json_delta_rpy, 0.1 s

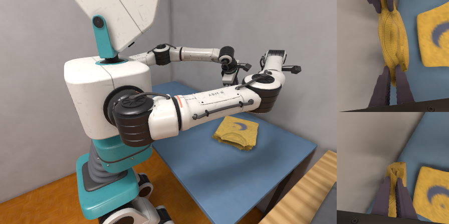R 764 -145 223, 54 26 -80, -73 -33 -60, 12. L 707 -20 225, 61 10 -79, -72 -34 -60, 11. Base. Camera -33 -520 555, 44 75 -50, 85 -52 -4

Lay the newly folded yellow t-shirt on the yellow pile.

{"right": {"position": {"x": 3.0, "y": 0.3, "z": -1.3}, "rotation": {"roll": 0.1, "pitch": -0.2, "yaw": -0.1}, "grip": 0.06}, "left": {"position": {"x": 2.3, "y": 0.7, "z": -0.9}, "rotation": {"roll": 0.1, "pitch": -0.3, "yaw": 0.0}, "grip": 0.05}}
